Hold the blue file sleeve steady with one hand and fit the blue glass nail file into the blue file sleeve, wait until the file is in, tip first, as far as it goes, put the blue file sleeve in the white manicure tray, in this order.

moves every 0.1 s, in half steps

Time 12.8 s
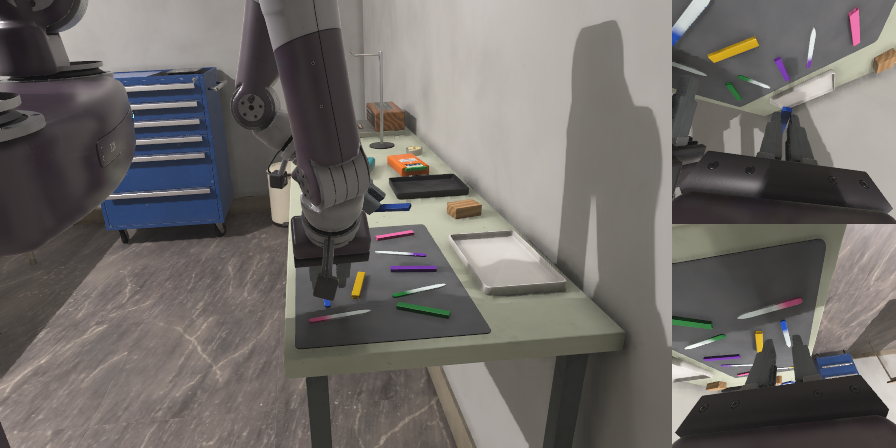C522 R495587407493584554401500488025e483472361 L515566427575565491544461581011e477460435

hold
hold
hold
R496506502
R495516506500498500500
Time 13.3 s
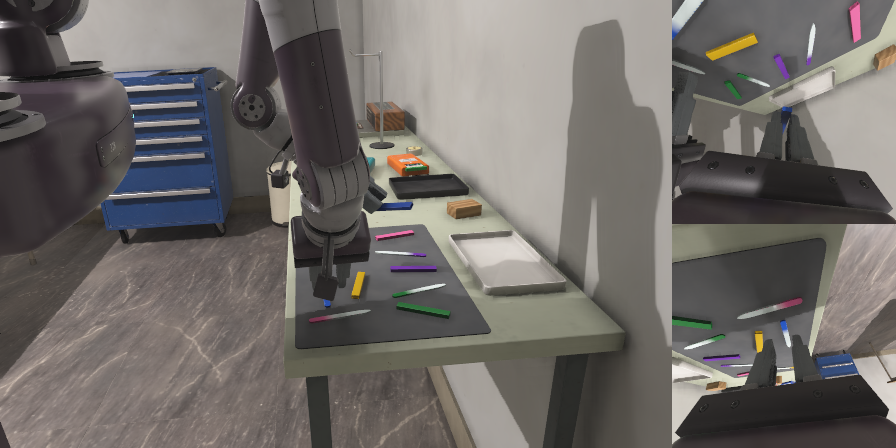C522 R495587407493584554401500488025e483473361 L516566427576565491544461581011e477460435

R494524508
R494526508
R495522506
R496516505
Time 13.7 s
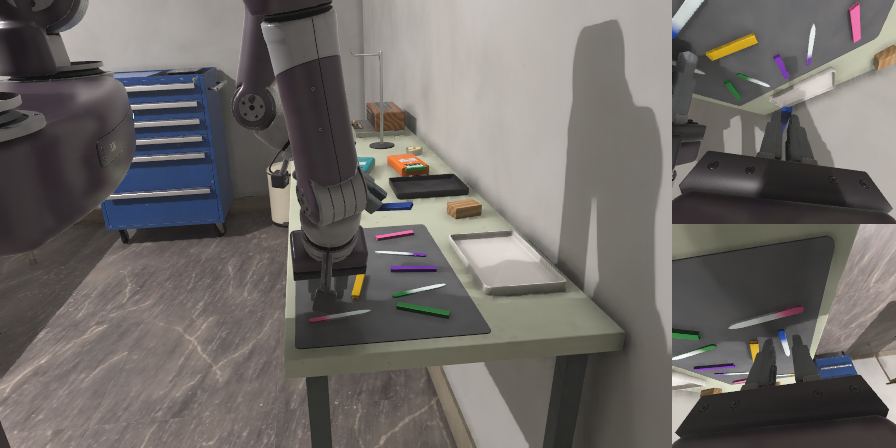C522 R494593409493584554401499487025e483479363 L516566427576565491544461581011e477460435

R499510502
R500506500
R500502500
hold
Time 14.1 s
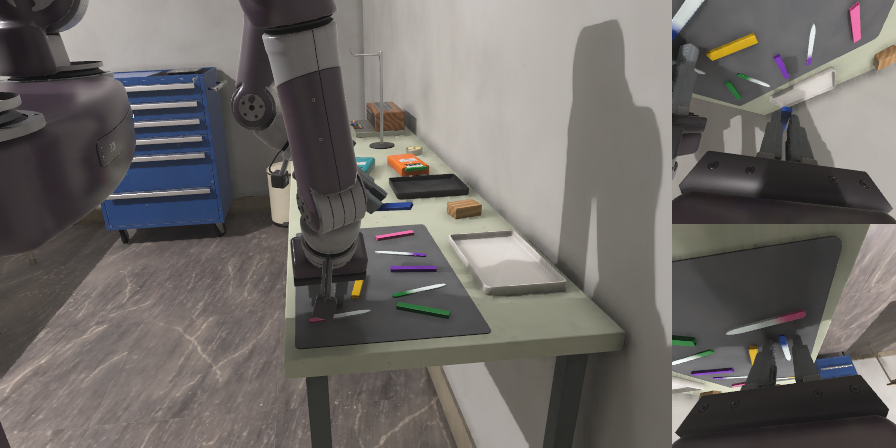C522 R494595410493584554401500488025e483481364 L516566427576565491544461581011e477460435

hold
R498500499
hold
hold
R498500499500500500475
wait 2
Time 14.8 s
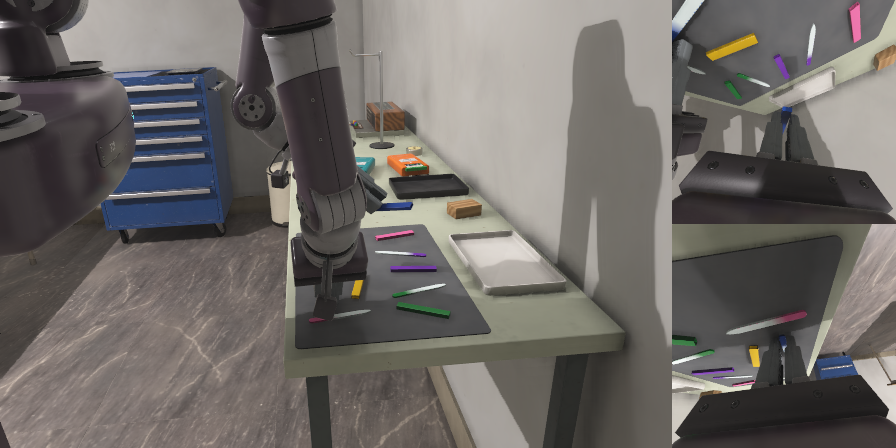C522 R494595410493584554401500488008e483481364 L516566427576565491544461581011e477460435

hold
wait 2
R497492497500498500500
R498482499500496497500
R507468498501492496500
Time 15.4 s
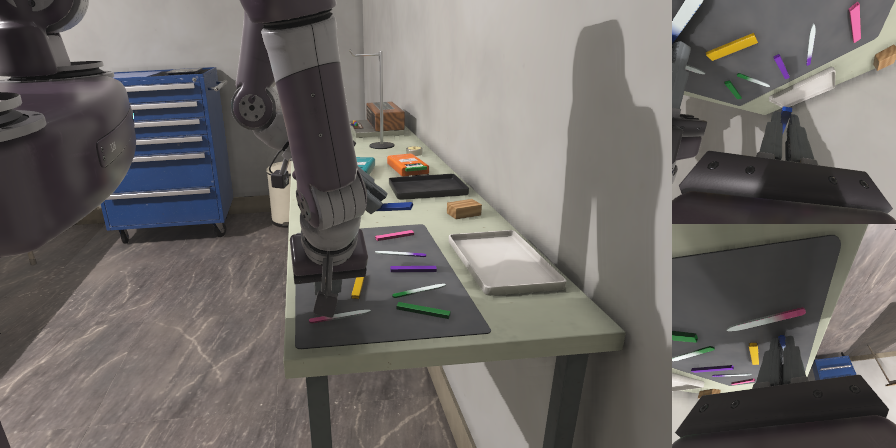C522 R494593410493584554401501486008e482479363 L516566427576565491544461581011e477460435

R516462490501486493500
R541462481502480488500
R563466473503476487500
R576470466501472486500
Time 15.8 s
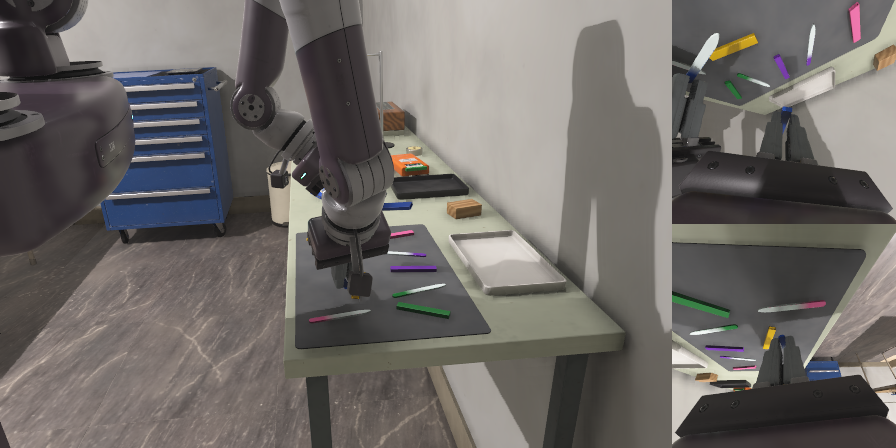C522 R503585406492584554404509472008e488472359 L515566427576565491544461581011e477460435

R584472463500470484500
R587472462501470483500e544492464
R587474462503470484500e540498466 L498500496
R587474462501470483500e539502467 L499504489e504502498
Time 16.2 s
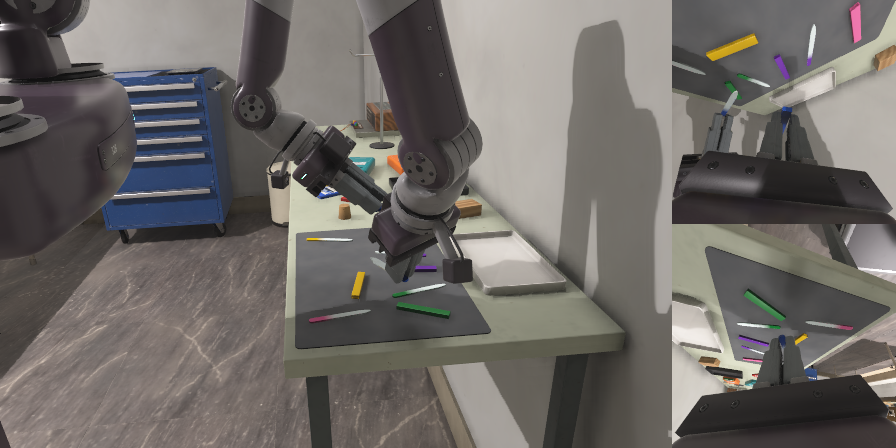C522 R522580398490584553415520451008e498470352 L516566427576565491544461581011e477460434

R587474462501470483500 L500514477e519518482
R589472463501470483500 L504530457501500498500
R586474464501472483500 L506540441
R579476466503472484500 L507542434
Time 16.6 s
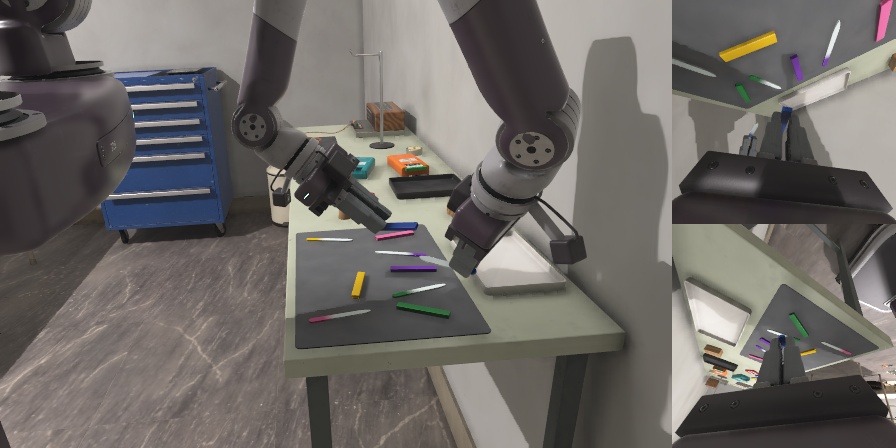C522 R541574390488585551432530433008e506472345 L517572418576565491544460581011e482467426

R567478472503470484500 L510538434
R538486485501474483500 L513524449
R511494499501478486500 L515510466
R495498509500484490500 L514502480
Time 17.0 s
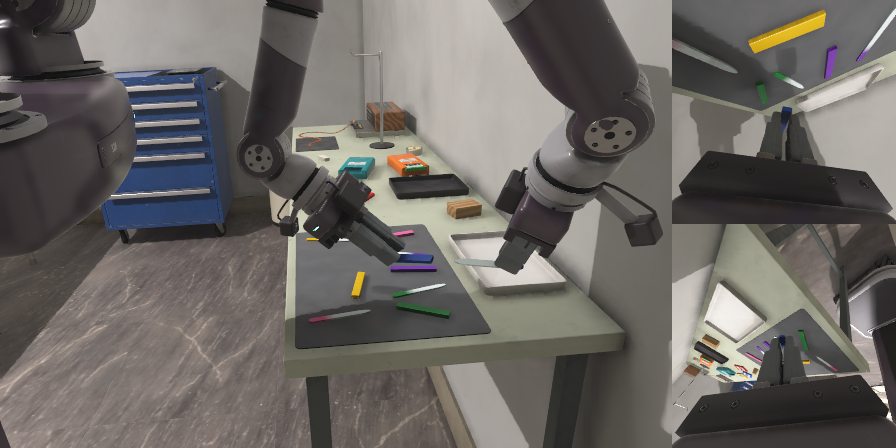C522 R551571386488586549451538421008e509474342 L520578407576564491543460581011e485473412

R490500510499490494500 L508498491
L504496498
R496498502501498498500
hold
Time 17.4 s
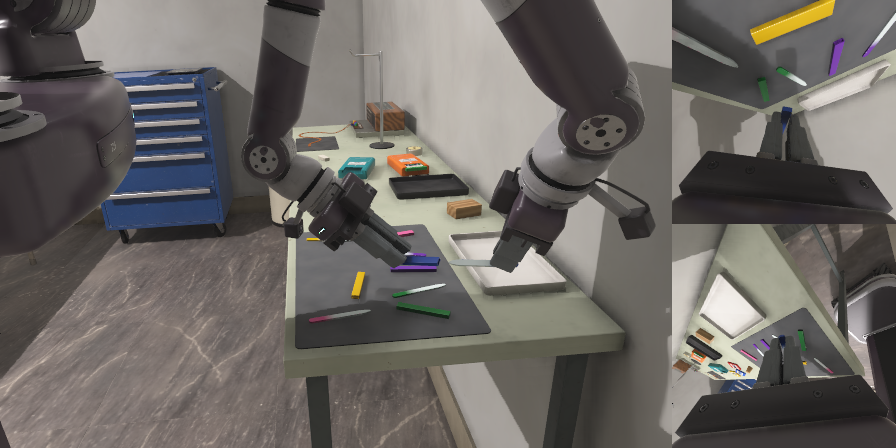C522 R550571387488586549457540419008e508474343 L522578406576565491544460581011e485473411

L498498499
hold
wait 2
R497498500 L496500502
hold
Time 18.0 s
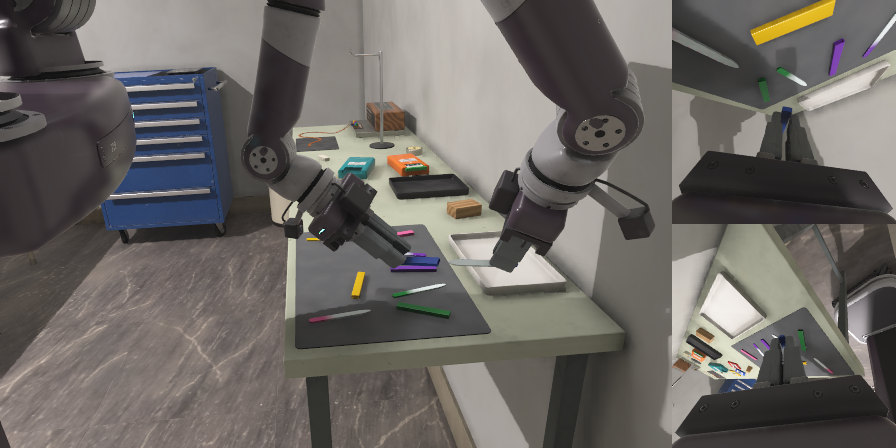C522 R550571387488586549457540419008e508474343 L522579406576565491544460581011e485473411

hold
hold
R493498505
R489500507500502500500
R485502509
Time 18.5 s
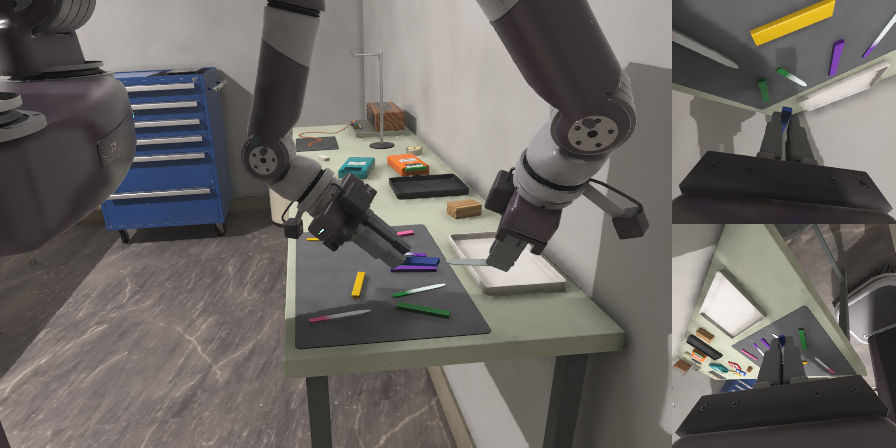C522 R549572388488586549456540420008e508474344 L522579406576564491544460581011e485473411

R484504510500502500500
R488502508
R489500507
R491500505
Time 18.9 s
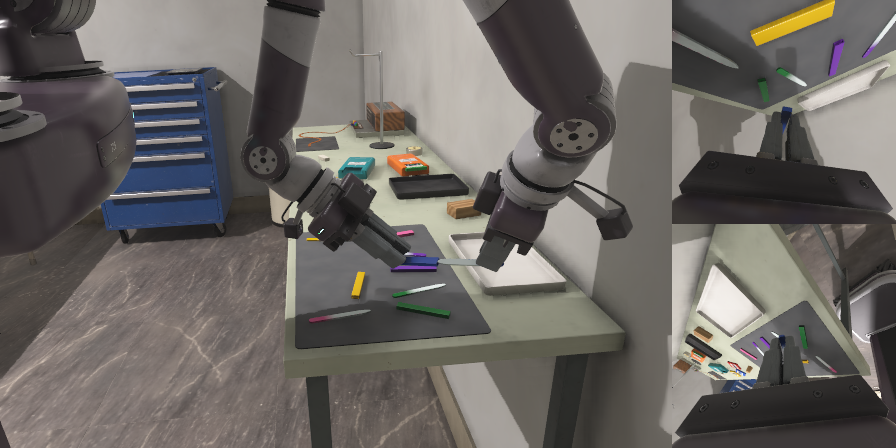C522 R547572390489586549455540420008e507473345 L522579406576564491544460581011e485473411

R493498502
R494498501
hold
hold
hold
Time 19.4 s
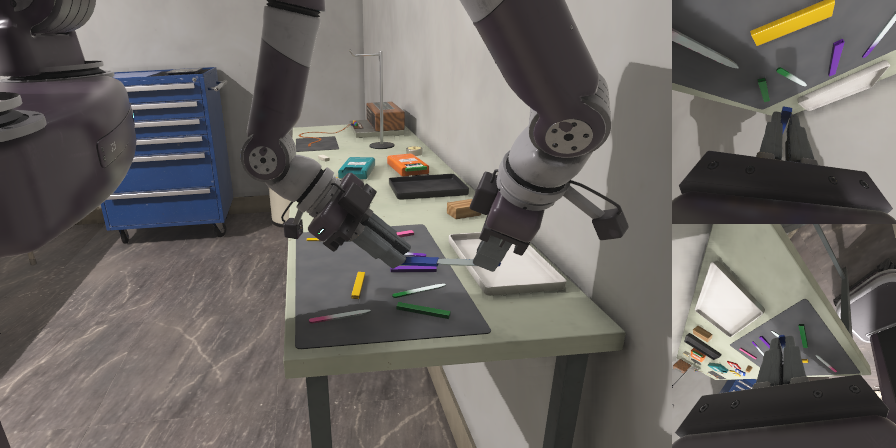C522 R546573390489586549455540420008e507473345 L522579406576564491544460581011e485473411

R496498502496500502500
R493500502491502505500
R489502507487504510500
R485502509483504512500
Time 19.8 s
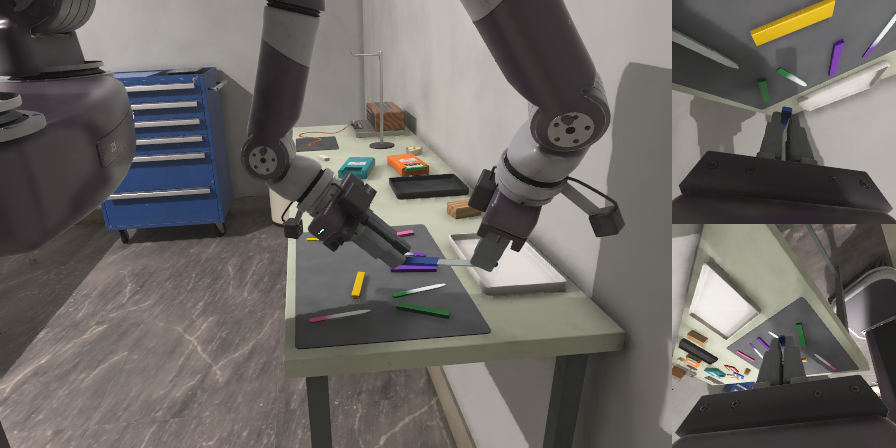C522 R545573391486589544452533418008e507473348 L522579406576564491544460581011e485473411

R480504512485504509500
R472504519492502507500
R465504521
R462506521499500502500
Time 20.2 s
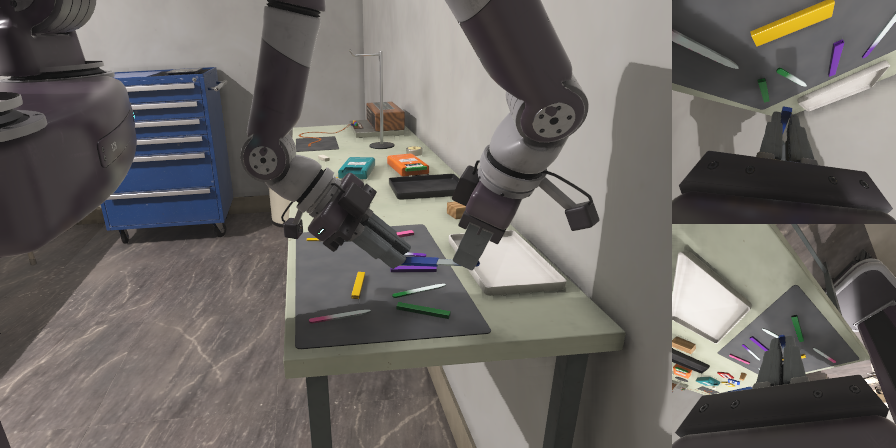C522 R539574395482591538449524417008e505473352 L522579406576565491544460581011e485473411

R465506521
R465506521 L501496498
R475504516
R481502511
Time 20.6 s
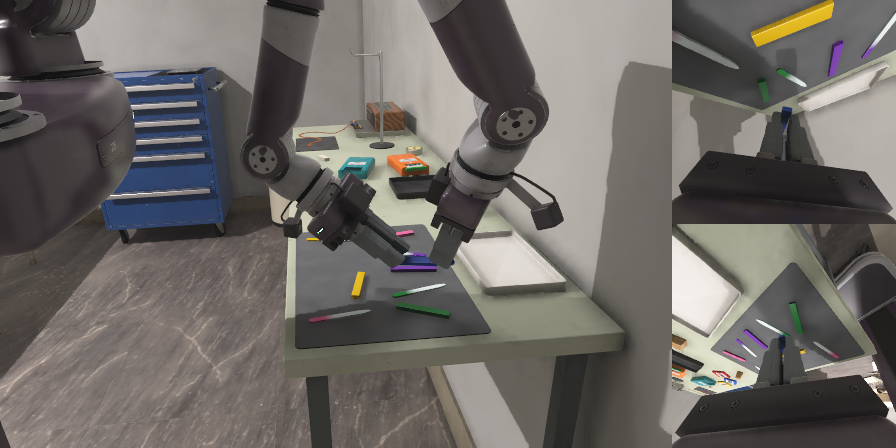C522 R533576399481591537449523417008e503472355 L521578406576565491544460581011e485473411

R488502506
R492500504
R493500502
hold
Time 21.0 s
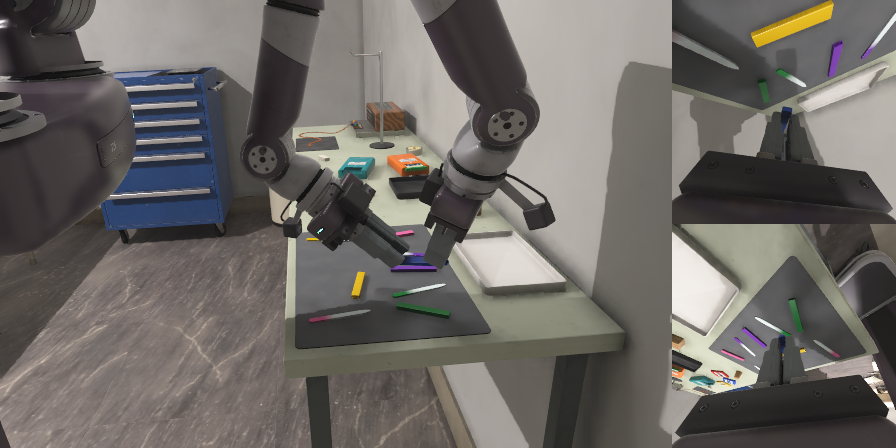C522 R532576400482591537449524417008e502472356 L521579406576565491544460581011e485473411

hold
R496498502502500501522
hold
hold
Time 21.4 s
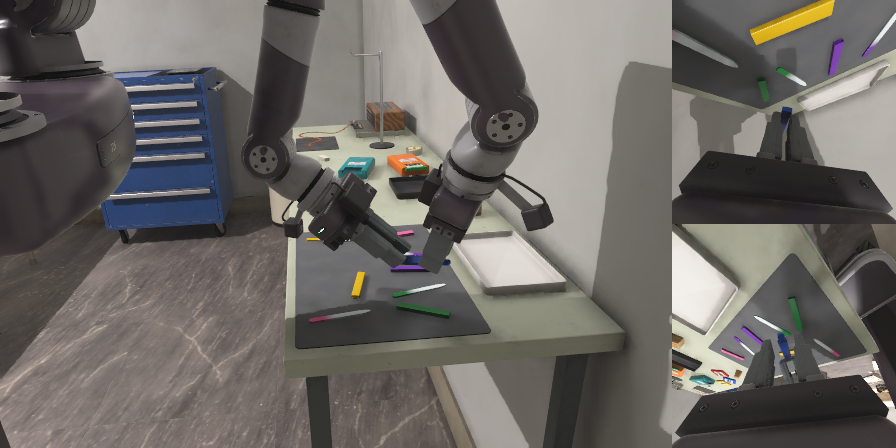C522 R531576400481591538449524417030e502472356 L522578406576564491544460581011e485473411

hold
R498498499
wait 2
R501490496
R506482489
R511468483
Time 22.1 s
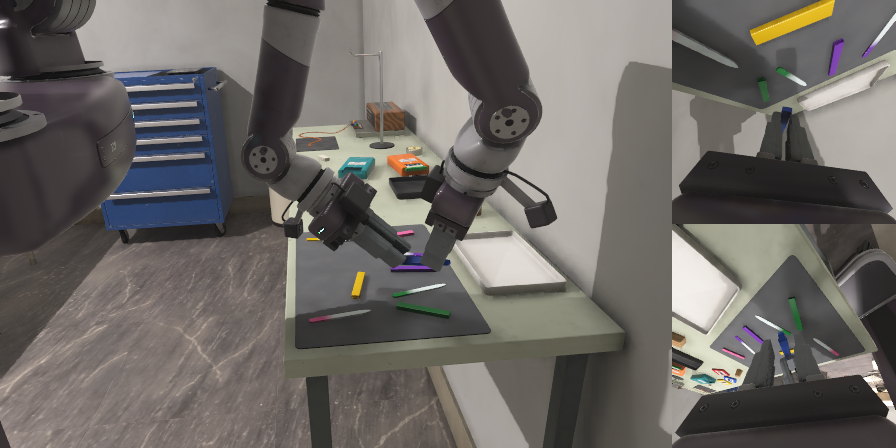C522 R532575399481591538449524417030e502470355 L522578406576564491544460581011e485473411

R516456474 L500498500
R512458463500506500500 L509498508497500503500
R506466454500514503500 L523498516495498506500
R497478443501522506500 L541498528493494512500
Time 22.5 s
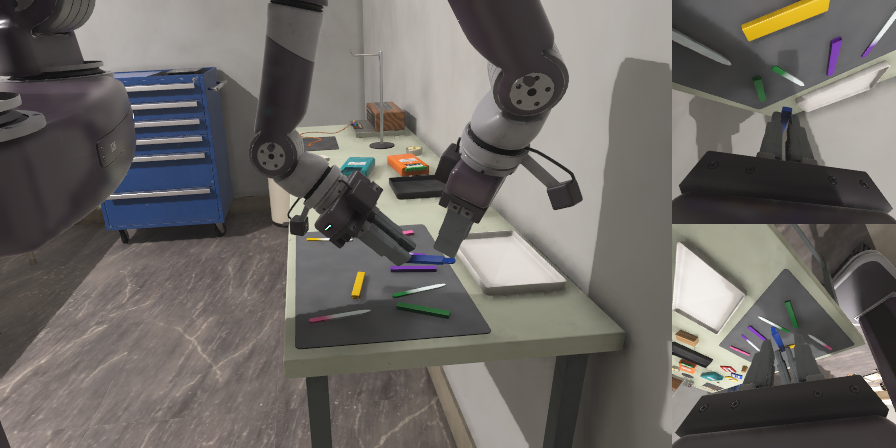C522 R535566391483590539445524420030e502463350 L525578407574566490544463582011e485472414

R490486433501530506500 L560498538489494517500
R487490430502532507500 L569498545486492520500
R485494429502534507500 L574496549485492521500
R487494427502534507500 L576494549485492521500
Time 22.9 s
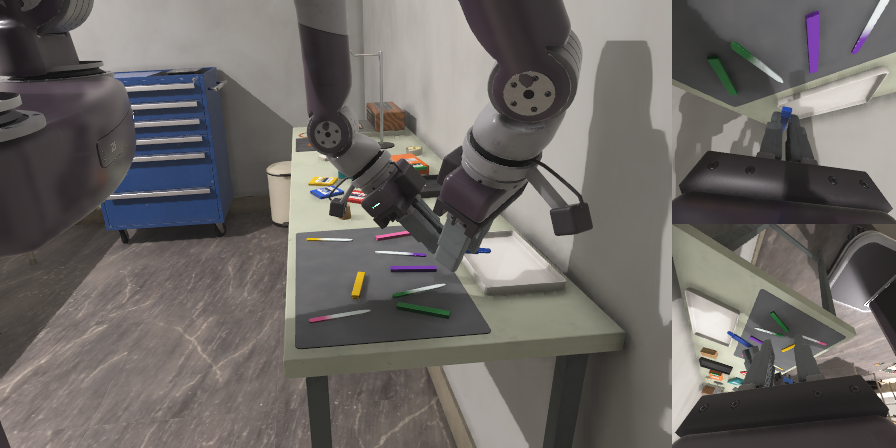C522 R533564376489589545426522437030e501456339 L540579417565575486544478587011e486468423

R487494427502534507500e488484452 L574496549485492519500
R485494429501534506500e483488451 L566504546486492517500
R486494432501532506500 L554512538489492517500
R487494430502532507500 L543524530492494514500
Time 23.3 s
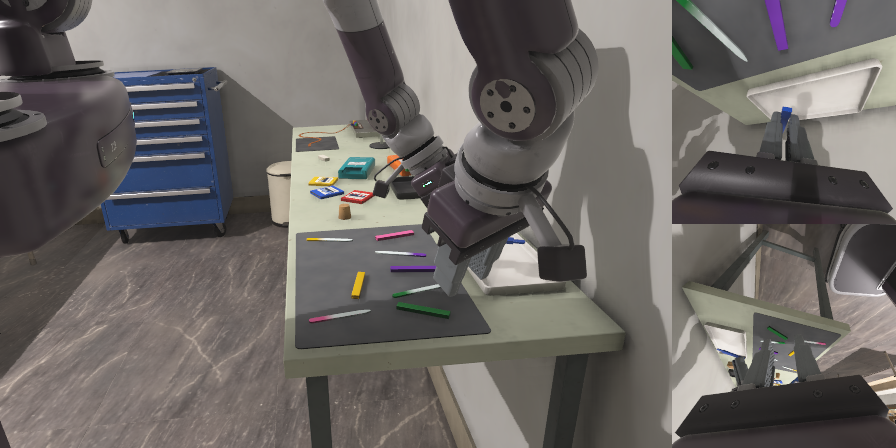C522 R531563360497588548411520459030e497452328 L555580427554582482541493591011e488473430

R485494426502534507500 L534534522491494511500
R487494427502534507500 L521528515494496508500
R487494427502534507500 L509520508496498505500
R487494430501532506500 L502510501
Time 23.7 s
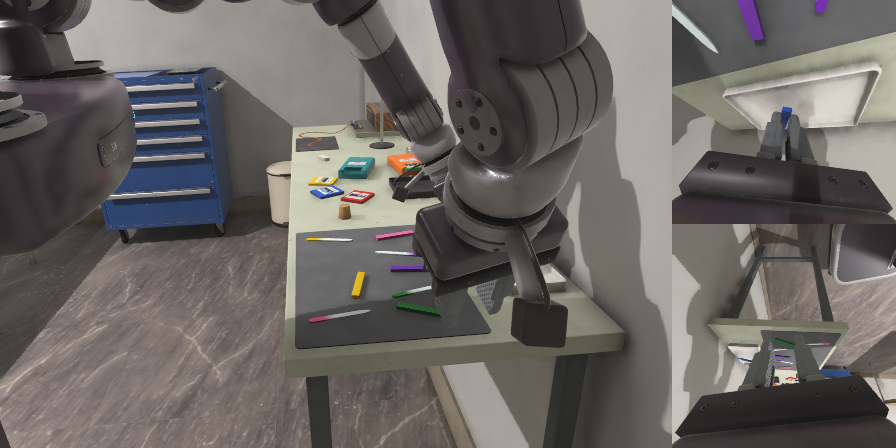C522 R528562344506586550403516484030e494449317 L561586431549585480538500592011e489484432

R487494436501530506500
R490496451501522506500
R494498469499514504500
R497500485
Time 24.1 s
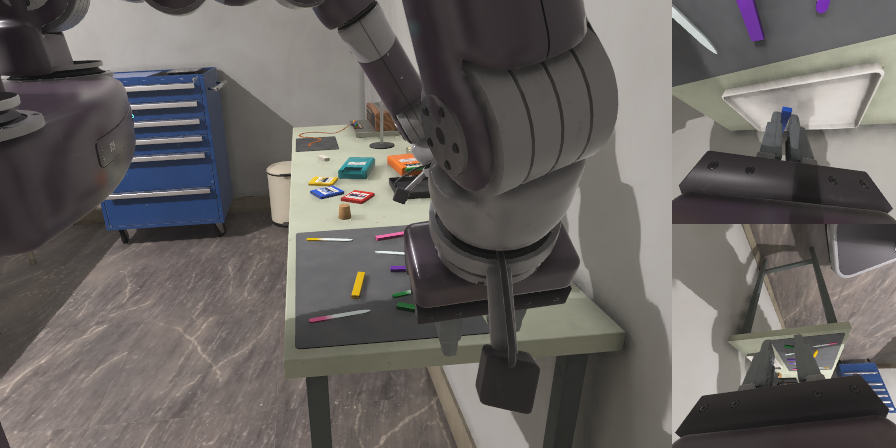C522 R526561333511586550401513500030e491448310 L561587431549585480538500593011e489485432

hold
R497498500500500500500
hold
hold
hold
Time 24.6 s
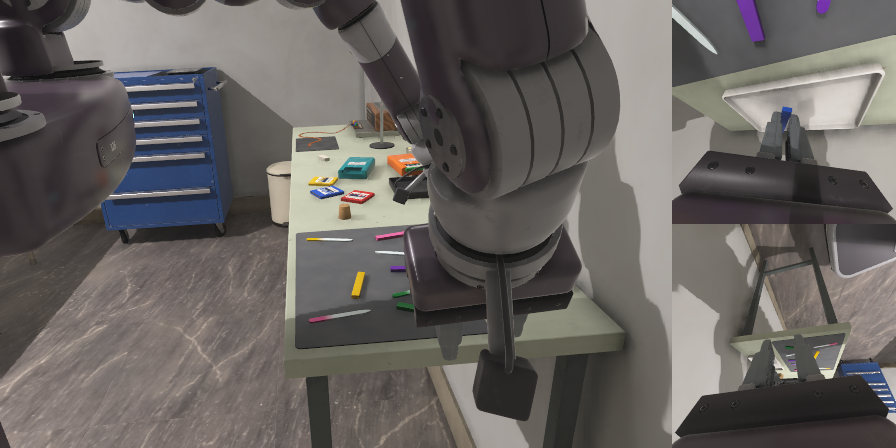C522 R526561332512586549401512502030e491448309 L561587431549585480538500592011e489485432

L497506500
R499498502 L497514500
L497520500
L497522500
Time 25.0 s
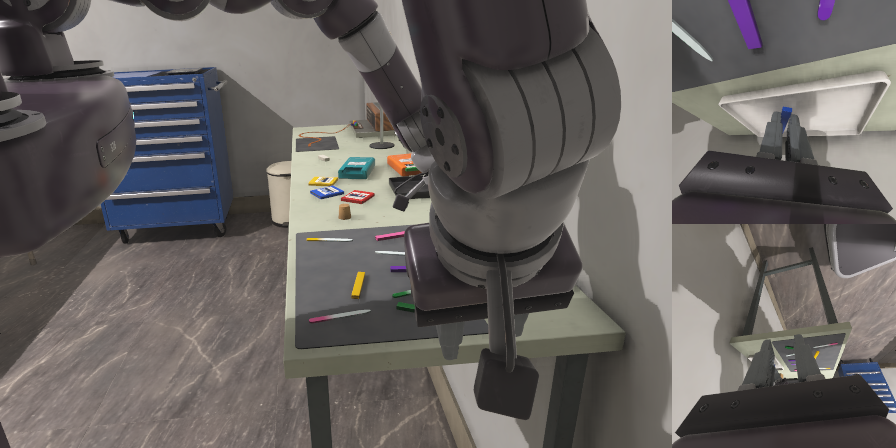C522 R526561332512586549401512502030e491448309 L561591431549585479538500592011e489488432

L497520500
L497512500
L497508500
hold
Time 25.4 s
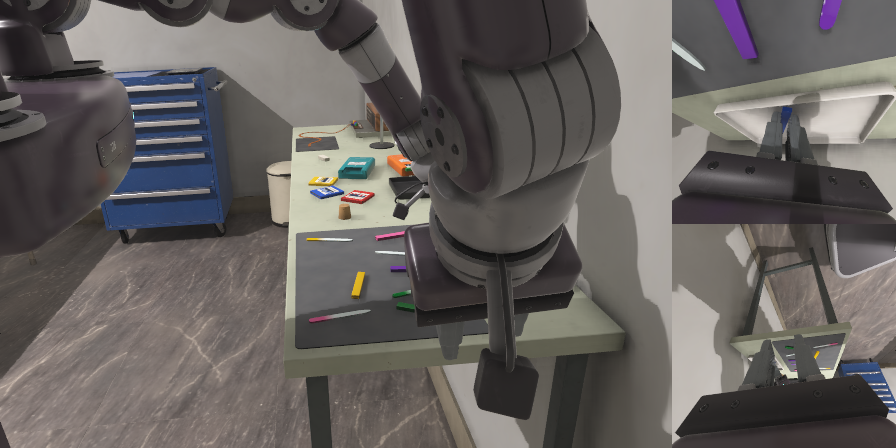C522 R526561332512586549401512502030e491448309 L561594431549585480538500592011e489492432

L497500500
hold
hold
L496500499500498500515
L496500499500498500508
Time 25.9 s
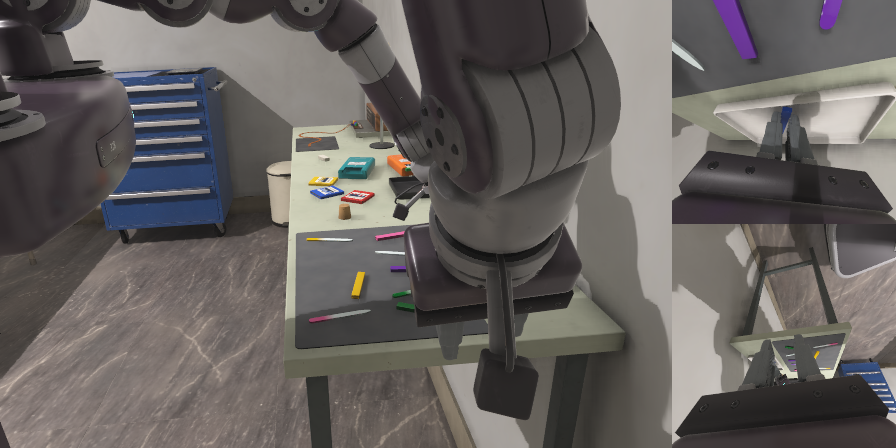C522 R526561332512586549401512502030e492448309 L561594431550584480538500593016e489492432

hold
hold
hold
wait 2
L497488500
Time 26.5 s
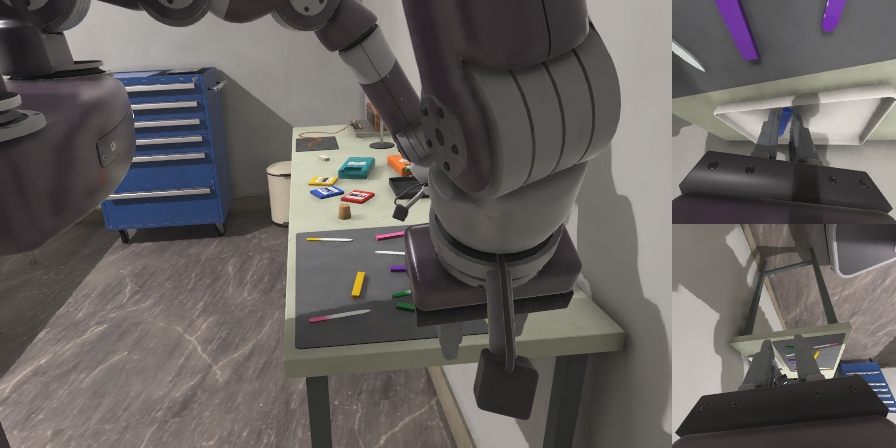C522 R526561332512586549401512502030e491448309 L561594431550584480537500593019e489492432

L496478502
L489464504
L478450505
L457440512
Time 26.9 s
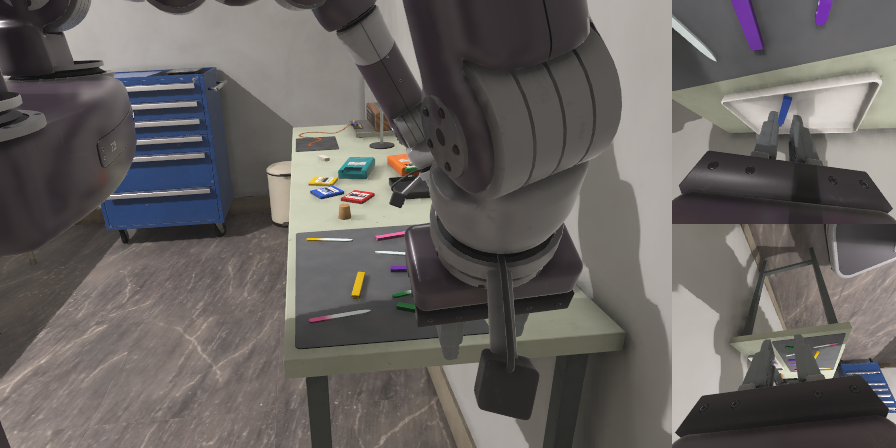C522 R526561332511586549401512502030e491448309 L559587432550584480537500593019e489483433

L437438518
L426438522
L420440523
L420442523
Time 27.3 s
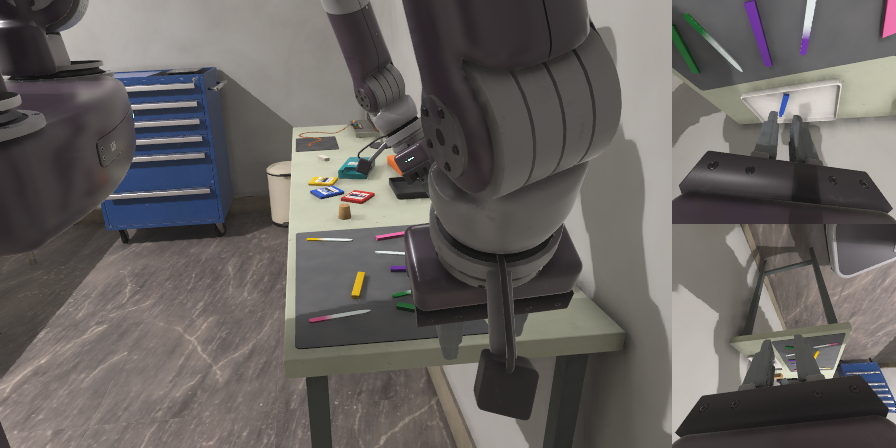C522 R526561332511586549401512502030e492448309 L545573437550584480537499593019e484464438

L427446521
L445460514
L464476510
L481488505
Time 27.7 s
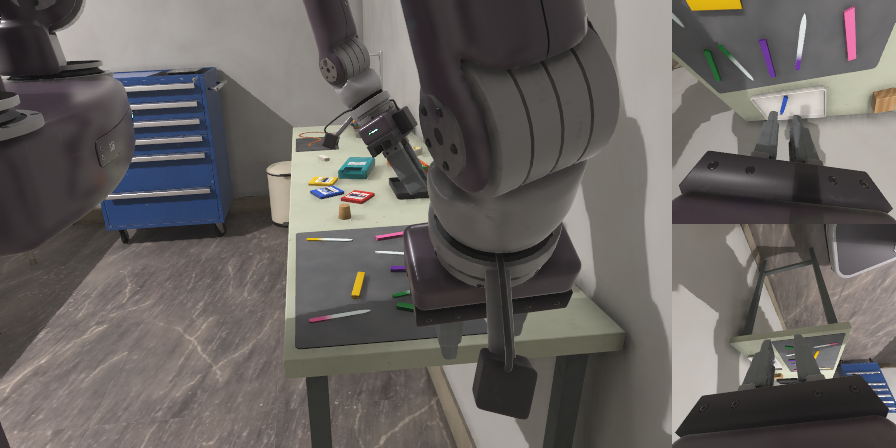C522 R526561332512586549401512502030e492448309 L533564440550584480537500593019e477452441

hold
hold
hold
hold
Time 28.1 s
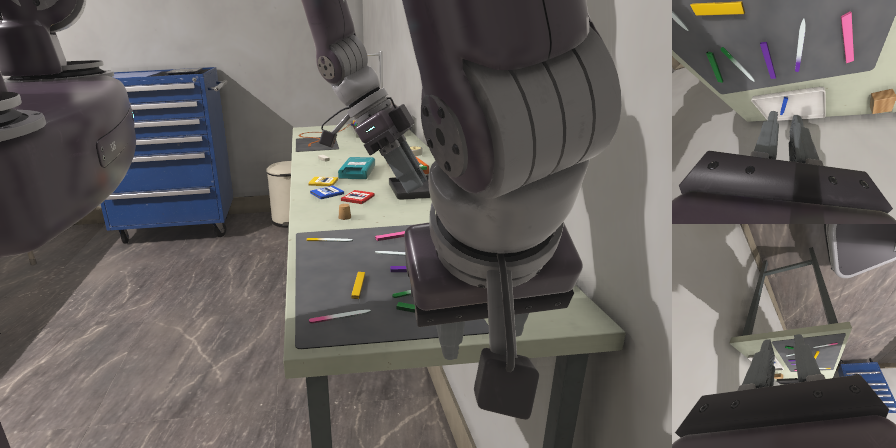C522 R526561332511586549401512502030e492448310 L532564441550584480537500593019e477452441

hold
hold
hold
hold
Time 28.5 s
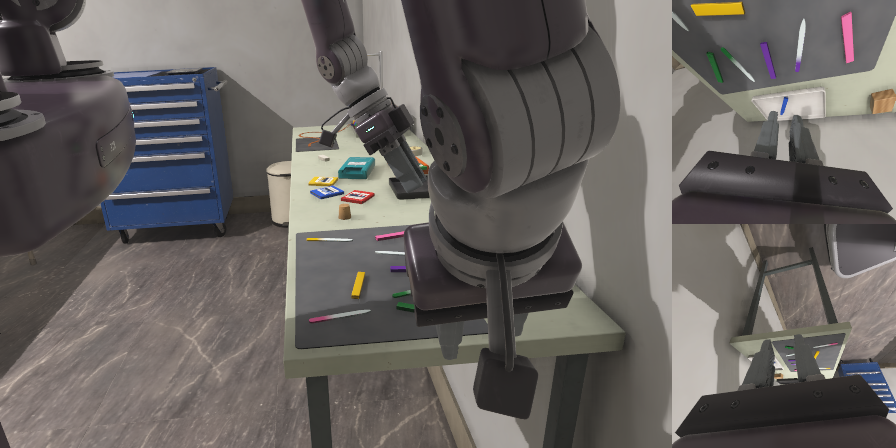C522 R526561332512586549401512502030e492448310 L532564441550584480537500593019e477452441

hold
hold
hold
hold
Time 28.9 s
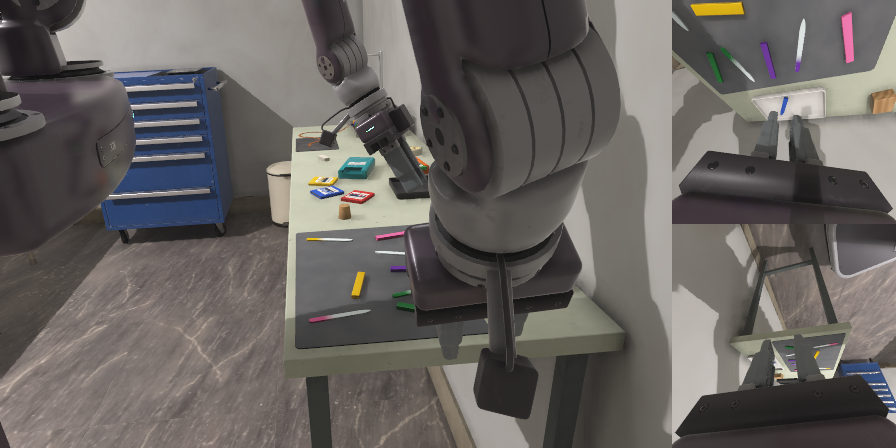C522 R526561332512586549401512502030e492448310 L532564441550585480537500593019e477452441

done
